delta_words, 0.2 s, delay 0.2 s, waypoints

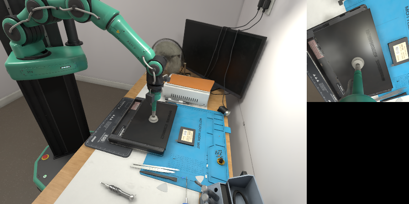R 16 514 584, -1 100 0, 84 1 -54, 0. Camera 548, 2 57 82, 100 -3 0

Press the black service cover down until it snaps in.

R right 1 away 2 tipaway 0 open 40
